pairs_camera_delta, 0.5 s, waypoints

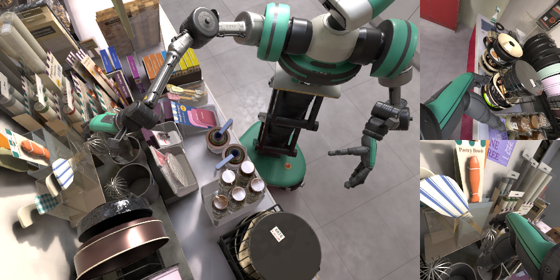R -331 14 797, -33 59 74, -89 -46 -2, 85, tips 15 -3 124, 21 97 125, 4 97 125, -13 97 122, -27 94 107. L 423 95 852, -84 45 31, -46 -89 4, 96, tips 15 12 123, 21 -106 124, 4 -106 125, -13 -107 122, -28 -104 102. Camera 2006, 0 -43 -90

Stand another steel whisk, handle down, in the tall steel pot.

R: position x=-35 y=-43 z=+31 rotation rx=-1.2 ry=+5.6 rz=+14.4 thumb thumb_x=+0 thumb_y=+0 thumb_z=+0 index index_x=+0 index_y=+0 index_z=+0 ring ring_x=+0 ring_y=+0 ring_z=+0 little little_x=-1 little_y=+3 little_z=-2 | L: position x=+0 y=+0 z=+0
